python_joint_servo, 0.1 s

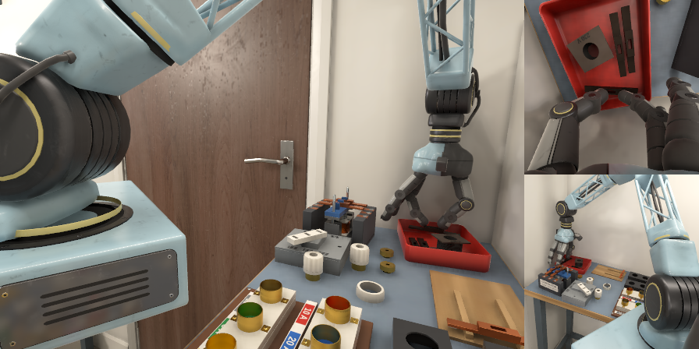R joints 32 46 38 94 -33 53 -94, 770 -70 54, -1 1 -100, -39 92 1, 16, tips 0 -18 176, 30 99 175, 0 22 178, -30 95 177. Torso joints 479. Camera 88 -397 264, 53 83 -17, 84 -54 0
arm.servo_j([0.558, 0.799, 0.670, 1.642, -0.582, 0.917, -1.636])
arm.gripper.move(0.016)
arm.move_thumb(0.000, -0.018, 0.176)
arm.move_index(0.030, 0.099, 0.175)
arm.move_middle(0.000, 0.022, 0.178)
arm.move_ring(-0.030, 0.095, 0.177)
torso.move(0.479)

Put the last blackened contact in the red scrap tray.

arm.servo_j([0.556, 0.800, 0.668, 1.643, -0.583, 0.913, -1.630])
arm.gripper.move(0.001)
arm.move_thumb(0.000, -0.006, 0.171)
arm.move_middle(0.000, 0.002, 0.170)
arm.move_ring(-0.030, 0.095, 0.176)
